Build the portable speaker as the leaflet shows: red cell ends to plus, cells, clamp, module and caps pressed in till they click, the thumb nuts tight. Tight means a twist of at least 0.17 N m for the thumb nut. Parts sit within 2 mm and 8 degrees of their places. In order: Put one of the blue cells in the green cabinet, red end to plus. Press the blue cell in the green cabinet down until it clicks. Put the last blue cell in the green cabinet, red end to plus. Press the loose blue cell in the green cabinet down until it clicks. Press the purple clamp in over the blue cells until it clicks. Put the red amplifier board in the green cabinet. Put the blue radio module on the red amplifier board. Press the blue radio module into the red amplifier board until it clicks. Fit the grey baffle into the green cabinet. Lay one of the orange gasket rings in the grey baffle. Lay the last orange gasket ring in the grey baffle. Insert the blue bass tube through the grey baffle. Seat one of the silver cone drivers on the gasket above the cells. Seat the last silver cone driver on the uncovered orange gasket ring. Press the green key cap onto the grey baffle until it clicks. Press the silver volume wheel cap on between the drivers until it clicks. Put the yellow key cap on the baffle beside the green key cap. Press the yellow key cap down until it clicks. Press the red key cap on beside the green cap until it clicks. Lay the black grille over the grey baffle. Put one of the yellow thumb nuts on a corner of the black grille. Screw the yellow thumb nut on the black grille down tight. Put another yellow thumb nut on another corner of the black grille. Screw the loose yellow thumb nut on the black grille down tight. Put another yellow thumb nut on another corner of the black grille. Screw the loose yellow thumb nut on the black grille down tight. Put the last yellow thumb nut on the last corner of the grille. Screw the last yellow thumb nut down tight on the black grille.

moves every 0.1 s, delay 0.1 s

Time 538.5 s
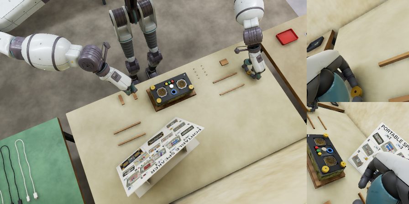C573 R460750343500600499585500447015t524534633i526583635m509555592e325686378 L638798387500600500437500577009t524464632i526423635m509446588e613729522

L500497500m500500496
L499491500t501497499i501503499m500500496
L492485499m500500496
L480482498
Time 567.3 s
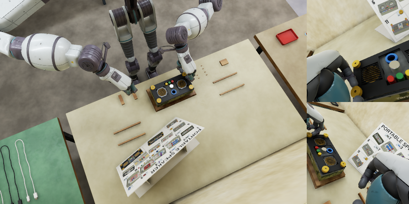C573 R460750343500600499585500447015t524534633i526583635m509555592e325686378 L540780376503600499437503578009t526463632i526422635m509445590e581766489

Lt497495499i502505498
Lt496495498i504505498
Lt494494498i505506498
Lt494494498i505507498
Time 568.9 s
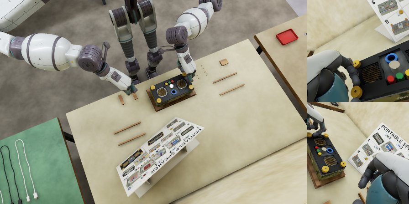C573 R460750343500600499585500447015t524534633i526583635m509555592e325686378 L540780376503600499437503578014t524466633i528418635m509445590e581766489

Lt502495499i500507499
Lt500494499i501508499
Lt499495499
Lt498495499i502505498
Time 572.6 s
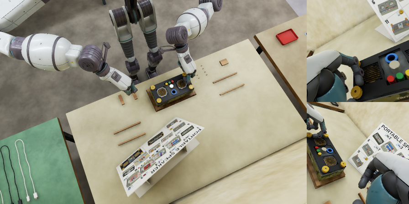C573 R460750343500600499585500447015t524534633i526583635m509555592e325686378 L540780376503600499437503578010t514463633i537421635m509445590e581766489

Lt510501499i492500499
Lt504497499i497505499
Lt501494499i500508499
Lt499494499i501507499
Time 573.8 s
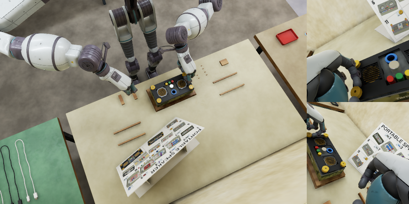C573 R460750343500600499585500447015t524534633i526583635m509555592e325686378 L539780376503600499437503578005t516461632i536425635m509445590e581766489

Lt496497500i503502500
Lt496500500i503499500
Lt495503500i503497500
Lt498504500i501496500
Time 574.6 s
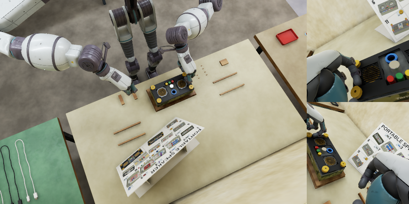C573 R460750343500600499585500447015t524534633i526583635m509555592e325686378 L540780376503600499437503578012t517464633i533420635m509445590e581766489

Lt506499499i495502499
Lt502495499i499506499
Lt501493499i501508499
Lt499495499
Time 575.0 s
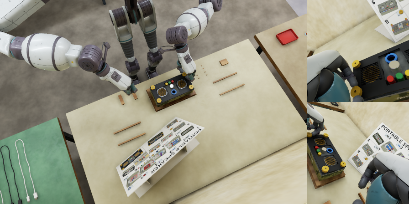C573 R460750343500600499585500447015t524534633i526583635m509555592e325686378 L540780376503600499437503578009t526463632i526422635m509445590e581766489

Lt498496499
Lt497496499i503505498
Lt495495499i504506498
Lt494494499i506507498
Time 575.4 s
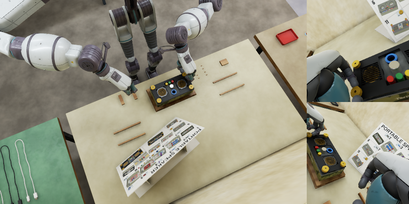C573 R460750343500600499585500447015t524534633i526583635m509555592e325686378 L540780376503600499437503578008t524462632i528422635m509445590e581766489

Lt494494499i506507498
Lt495493499i505508498
Lt496492499i503508498
hold
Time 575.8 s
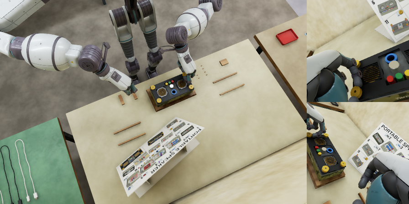C573 R460750343500600499585500447015t524534633i526583635m509555592e325686378 L539780376503600499437503578003t514459633i538427635m509445590e581766488

Lt496499500i502501500
Lt496502500i503497500
Lt497503500i503496500
Lt502504500i499495500
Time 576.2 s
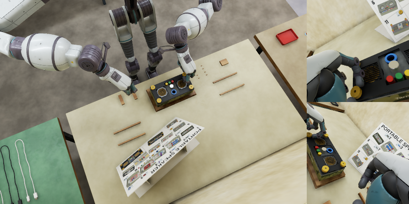C573 R460750343500600499585500447015t524534633i526583635m509555592e325686378 L540780376503600499437503578004t509460633i542426635m509445590e581766489

Lt509505500i492494500
Lt514505500i486494500
Lt514504500i487496500
Lt509500499i493501499
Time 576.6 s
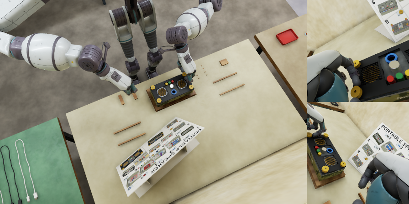C573 R460750343500600499585500447015t524534633i526583635m509555592e325686378 L540780376503600499437503578013t523465633i528418635m509445590e581766489

Lt503497499i498505499
Lt501494499i501508499
Lt499494499i501507499
Lt498496499
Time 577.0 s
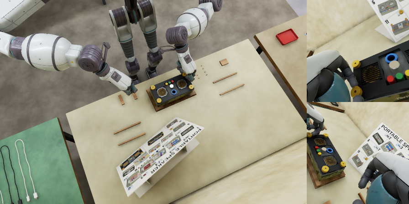C573 R460750343500600499585500447015t524534633i526583635m509555592e325686378 L540780376503600499437503578009t526463632i527422635m509445590e581766489

Lt497496499i502505498
Lt496495499i504506498
Lt494495499i505506498
Lt494494499i505507498
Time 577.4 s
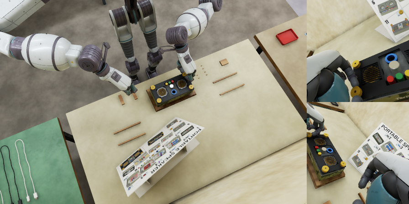C573 R460750343500600499585500447015t524534633i526583635m509555592e325686378 L540780376503600499437503578008t521462633i531423636m509445590e581766488

Lt495493499i505508498
Lt496492499i504508498
Lt497492498
Lt496498500i502502500
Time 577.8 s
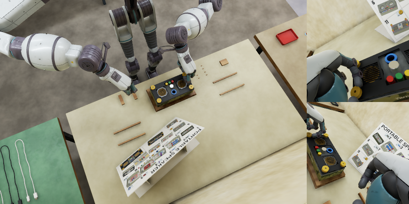C573 R460750343500600499585500447015t524534633i526583635m509555592e325686378 L539780376503600499437503578002t513458633i538427635m509445590e581766488

Lt496501500i503499500
Lt495503500i503497500
Lt499504500i501496500
Lt507505500i495494500
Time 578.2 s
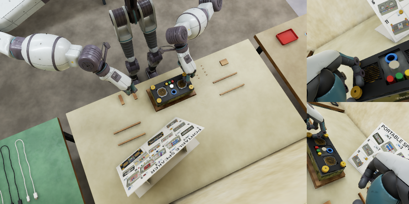C573 R460750343500600499585500447015t524534633i526583635m509555592e325686378 L540780376503600499437503578006t509461633i541425635m509445590e581766489

Lt513505500i488494500
Lt515504499i486495499
Lt511501499i491499499
Lt505498499i496503499
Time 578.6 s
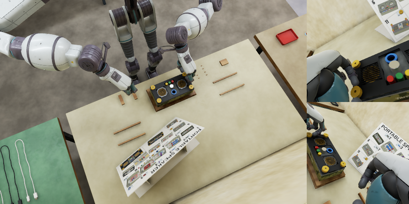C573 R460750343500600499585500447015t524534633i526583635m509555592e325686378 L540780376503600499437503578014t525466632i527418635m509445590e581766489

Lt502495499i500507499
Lt500494499i501508499
Lt499495499
Lt497496499
Lt496495499i503505498
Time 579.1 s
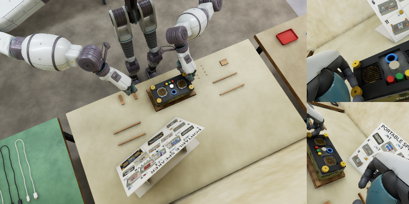C573 R460750343500600499585500447015t524534633i526583635m509555592e325686378 L540780376503600499437503578009t526463632i526422635m509445590e581766488

Lt495495499i505506498
Lt494494499i506507498
Lt494493499i506508498
Lt494492499i504508498
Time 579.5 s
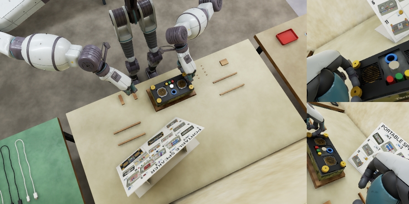C573 R460750343500600499585500447015t524534633i526583635m509555592e325686378 L539780376503600499437503578007t520462632i532423635m509445590e581766488

Lt496492499i502508498
Li501507498
Lt497500500i503500500
L501501500t496503500i503497500
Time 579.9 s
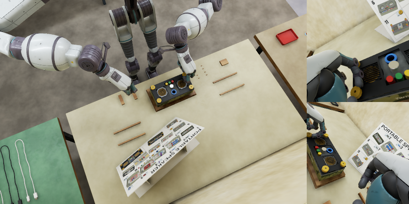C573 R460750343500600499585500447015t524534633i526583635m509555592e325686378 L539780376503600499437503578001t512458633i539428635m509445590e581766488

Lt497504500i502496500
Lt503505500i497494500
Lt511505500i491493500
Lt515505500i486494500
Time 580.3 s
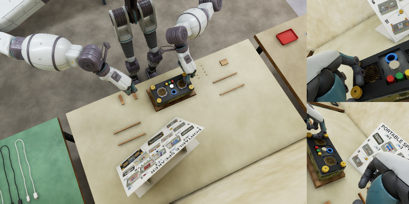C573 R460750343500600499585500447015t524534633i526583635m509555592e325686378 L540780376503600499437503578007t510461633i541424635m509445590e581766489

Lt513502500i489498500
Lt507499499i494502499
Lt502496499i498506499
Lt500494499i500508499
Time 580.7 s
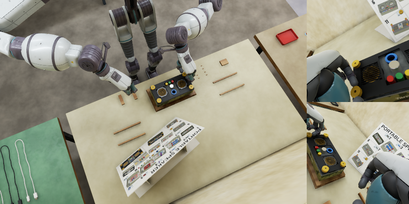C573 R460750343500600499585500447015t524534633i526583635m509555592e325686378 L540780376503600499437503578013t526465632i527419635m509445590e581766489

Lt499495499
Lt498495499i501506498
Lt497495499i503505498
Lt495495499i504506498
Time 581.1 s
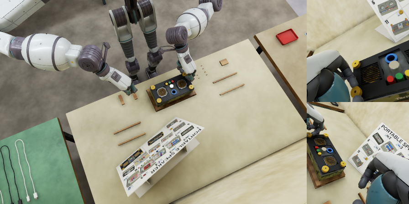C573 R460750343500600499585500447015t524534633i526583635m509555592e325686378 L540780376503600499437503578009t525463633i526422635m509445590e581766489

Lt494494498i505506498
Lt494493498i505507498
Lt495493498i505508498
Lt496492499i504508498
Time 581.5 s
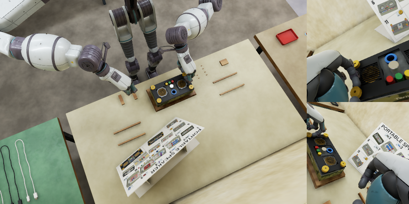C573 R460750343500600499585500447015t524534633i526583635m509555592e325686378 L539780376503600499437503578006t517461632i534424635m509445590e581766488

Lt497492499i502507498
Lt496498500i503502500
Lt495502500i503498500
Lt496503500i503497500
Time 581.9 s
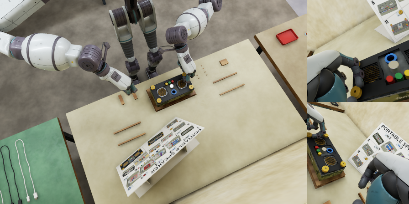C573 R460750343500600499585500447015t524534633i526583635m509555592e325686378 L539780376503600499437503578002t510458633i540427635m509445590e581766488

Lt501504500i500495500
Lt508505500i493494500
Lt514505500i487494500
Lt515504500i487496500
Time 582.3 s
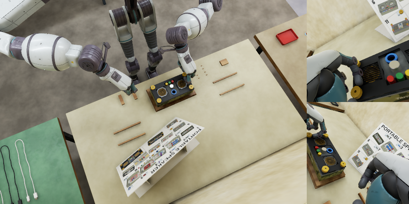C573 R460750343500600499585500447015t524534633i526583635m509555592e325686378 L540780376503600499437503578010t514463633i537421635m509445590e581766489

Lt510501499i492500499
Lt504497499i497504499
Lt501494499i500507499
Lt499494499i501507499
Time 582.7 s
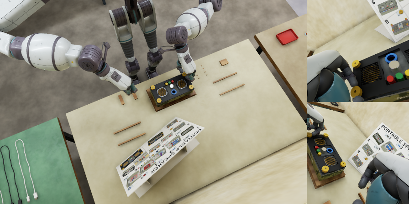C573 R460750343500600499585500447015t524534633i526583635m509555592e325686378 L540780376503600499437503578011t526464632i526421635m509445590e581766489

hold
Lt498496499i502505498
Lt496495499i503505498
Lt494495499i504506498
Lt493494498i505507498
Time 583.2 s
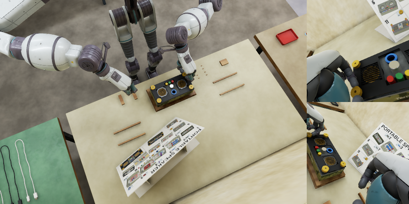C573 R460750343500600499585500447015t524534633i526583635m509555592e325686378 L540780376503600499437503578008t523462633i529422635m509445590e581766489

Lt494493498i506508498
Lt495492498i505508498
Lt497492499i503507498
Lt496497500i503502500
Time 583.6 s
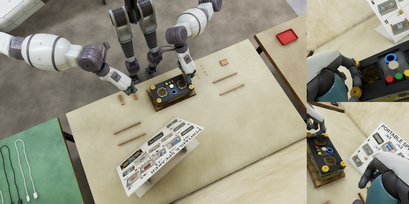C573 R460750343500600499585500447015t524534633i526583635m509555592e325686378 L539780376503600499437503578003t514459632i538427635m509445590e581766488

Lt496500500i503499500
Lt495502500i503497500
Lt498504500i501496500
Lt505505500i496494500
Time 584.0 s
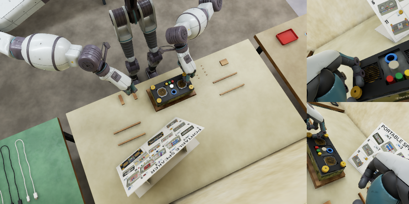C573 R460750343500600499585500447015t524534633i526583635m509555592e325686378 L540780376503600499437503578003t510459633i541426635m509445590e581766489

Lt512505500i489493500
Lt515504500i486495500
Lt512502500i490498500
Lt506499499i495503499
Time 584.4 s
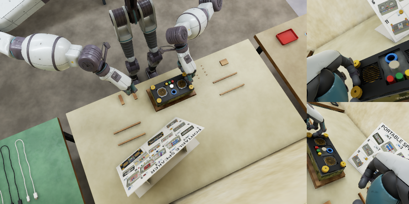C573 R460750343500600499585500447015t524534633i526583635m509555592e325686378 L540780376503600499437503578013t520465633i531418635m509445590e581766489

Lt502496499i499506499
Lt500494499i500508499
Lt499495499i501506499
Lt498496499
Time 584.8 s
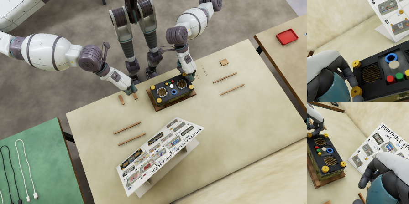C573 R460750343500600499585500447015t524534633i526583635m509555592e325686378 L540780376503600499437503578009t526463632i526422635m509445590e581766489

Lt497496499i503505498
Lt495495499i504506498
Lt494494499i506506498
Lt494493498i506507498
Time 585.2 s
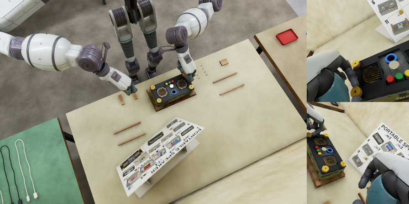C573 R460750343500600499585500447015t524534633i526583635m509555592e325686378 L540780376503600499437503578008t522462633i530423635m509445590e581766489

Lt495493498i505508498
Lt496492499i503508498
Lt497492499
Lt496499500i503501500
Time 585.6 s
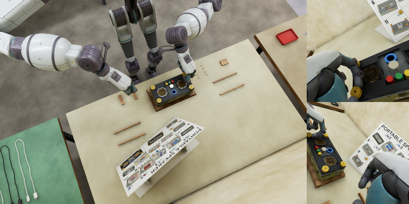C573 R460750343500600499585500447015t524534633i526583635m509555592e325686378 L539780376503600499437503578001t513458632i539428635m509445590e581766488

L501501500t495502500i503497500
Lt497503500i503496500
Lt502504500i499494500
Lt510505500i492494500
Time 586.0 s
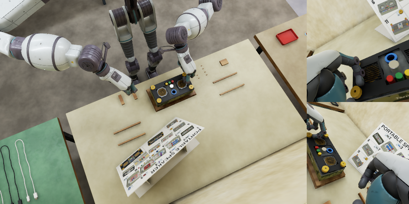C573 R460750343500600499585500447015t524534633i526583635m509555592e325686378 L540780376503600499437503578006t510461632i541424635m509445590e581766489

Lt514505500i486494500
Lt513504500i487496500
Lt508500500i493501500
Lt504497499i498505499
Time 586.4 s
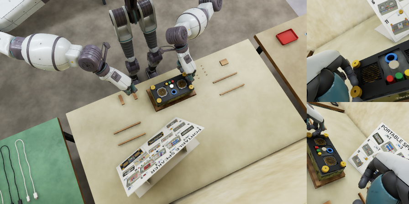C573 R460750343500600499585500447015t524534633i526583635m509555592e325686378 L540780376503600499437503578014t525465633i526418635m509445590e581766489

Lt501494499i500508499
Lt499494499i501507499
Lt498496499
Lt497496499i502505498
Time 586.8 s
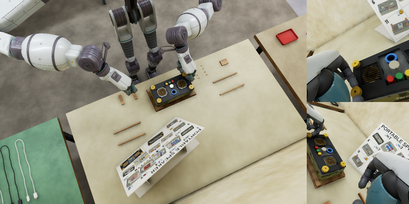C573 R460750343500600499585500447015t524534633i526583635m509555592e325686378 L540780376503600499437503578009t526462632i526422635m509445590e581766489

Lt496496499i504506498
Lt494495499i505506498
Lt494494499i506507498
Lt494493499i505508498
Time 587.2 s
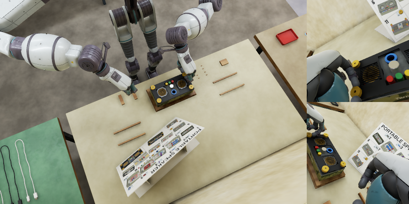C573 R460750343500600499585500447015t524534633i526583635m509555592e325686378 L539780376503600499437503578007t520462633i531423636m509445590e581766489

Lt496492499i504508498
Lt497492498i502507498
Lt497498500i503502500
Lt496501500i503498500
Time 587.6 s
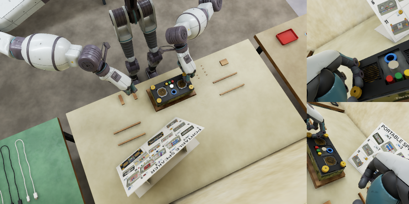C573 R460750343500600499585500447015t524534633i526583635m509555592e325686378 L539780376503600499437503578001t512458633i539428635m509445590e581766489

Lt496503500i503496500
Lt499504500i500496500
Lt506505500i494494500
Lt513505500i488494500
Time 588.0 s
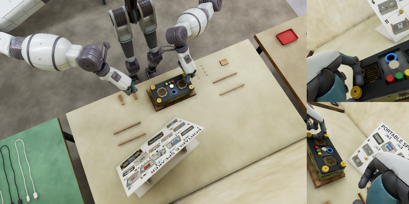C573 R460750343500600499585500447015t524534633i526583635m509555592e325686378 L540780376503600499437503578008t511462633i539423635m509445590e581766489

Lt515504500i486495500
Lt511501499i491499499
Lt505498499i496503499
Lt501495499i500507499
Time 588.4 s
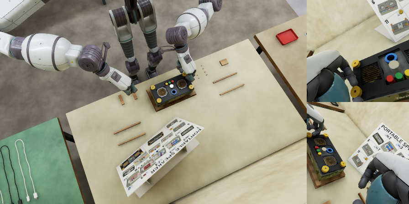C573 R460750343500600499585500447015t524534633i526583635m509555592e325686378 L540780376503600499437503578013t526465632i526419635m509445590e581766489

Lt500494499i501508499
Lt499495499
Lt498496499i502505498
Lt496496499i503505498
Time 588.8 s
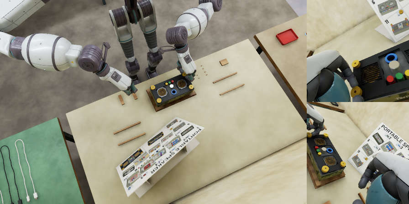C573 R460750343500600499585500447015t524534633i526583635m509555592e325686378 L540780376503600499437503578009t526462632i526422635m509445590e581766489

Lt495495499i505506498
Lt494494499i505507498
Lt494493499i505508498
Lt495493499i504508498
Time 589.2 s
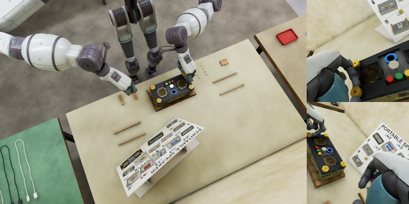C573 R460750343500600499585500447015t524534633i526583635m509555592e325686378 L539780376503600499437503578006t517461633i534424635m509445590e581766489

Lt496492498i503508498
hold
Lt496500500i503500500
Lt496502500i504497500
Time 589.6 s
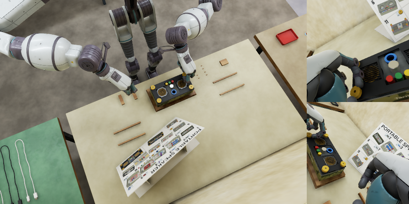C573 R460750343500600499585500447015t524534633i526583635m509555592e325686378 L539780376503600499437503578001t511458632i539428635m509445590e581766489

Lt497504500i503496500
Lt503505500i497494500
Lt511505500i490493500
Lt516504500i486494500
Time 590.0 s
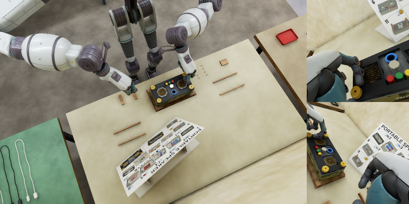C573 R460750343500600499585500447015t524534633i526583635m509555592e325686378 L540780376503600499437503578010t514463632i537421635m509445590e581766489

Lt513502500i489498500
Lt507500499i494502499
Lt502496499i498506499
Lt501494499i501508499
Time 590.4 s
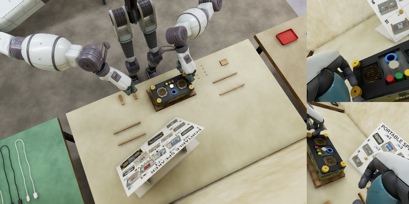C573 R460750343500600499585500447015t524534633i526583635m509555592e325686378 L540780376503600499437503578011t526464632i526420635m509445590e581766489

Lt499495500i501507499
Lt498496499
Lt496496499i502505498
Lt495495499i504506498
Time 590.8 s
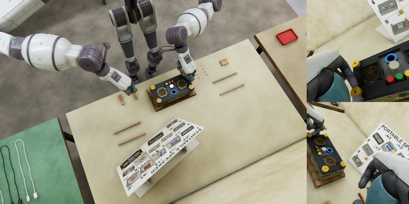C573 R460750343500600499585500447015t524534633i526583635m509555592e325686378 L540780376503600499437503578009t525463632i526422636m509445590e581766489

Lt494494499i506507498
Lt494494499i506507498
Lt495493499i505508498
Lt496492499i503508498
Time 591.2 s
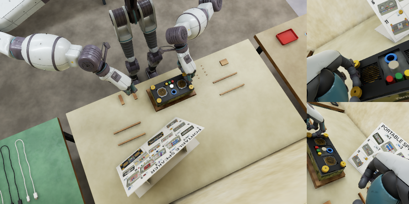C573 R460750343500600499585500447015t524534633i526583635m509555592e325686378 L539780376503600499437503578006t517461633i534424636m509445590e581766488

Lt497493499
Lt497499500i503501500
Lt496502500i503498500
Lt496503500i503497500
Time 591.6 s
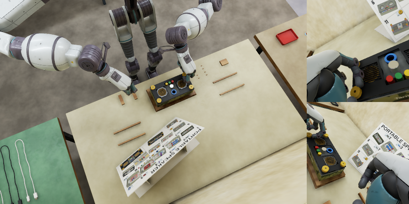C573 R460750343500600499585500447015t524534633i526583635m509555592e325686378 L539780376503600499437503578002t511459633i540427636m509445590e581766489

Lt500504500i500495500
Lt508505500i494494500
Lt514505500i487494500
Lt515504500i487496500
